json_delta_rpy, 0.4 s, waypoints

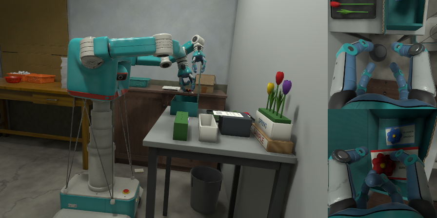R 510 -27 911, 28 -32 -91, -60 68 -42, 9, tips 0 -40 123, 27 0 125, 0 -17 79, -25 0 125. L 580 180 1020, 7 -49 -87, -76 -59 28, 45, tips 0 29 123, 29 0 123, 0 -29 123, -29 0 123. Base. Camera 444 -1220 1043, -5 98 -21, 100 7 6

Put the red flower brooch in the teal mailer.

{"right": {"position": {"x": -2.1, "y": -2.7, "z": -9.5}, "rotation": {"roll": 0.1, "pitch": -0.2, "yaw": 0.3}, "thumb": {"thumb_x": 0.0, "thumb_y": 0.4, "thumb_z": 0.8}, "index": {"index_x": -8.4, "index_y": 0.0, "index_z": -2.2}, "middle": {"middle_x": 0.0, "middle_y": 0.0, "middle_z": -0.2}, "ring": {"ring_x": 8.4, "ring_y": 0.0, "ring_z": -2.4}}, "left": {"position": {"x": -0.5, "y": -0.3, "z": 1.4}, "rotation": {"roll": 0.0, "pitch": -0.1, "yaw": 0.0}, "thumb": {"thumb_x": 0.0, "thumb_y": 0.2, "thumb_z": 0.5}, "index": {"index_x": 0.7, "index_y": 0.0, "index_z": -0.4}, "middle": {"middle_x": 0.0, "middle_y": -0.7, "middle_z": -0.4}, "ring": {"ring_x": -0.7, "ring_y": 0.0, "ring_z": -0.4}}, "base": {"forward": 0.1, "left": 0.0, "turn_left": 0.0}}
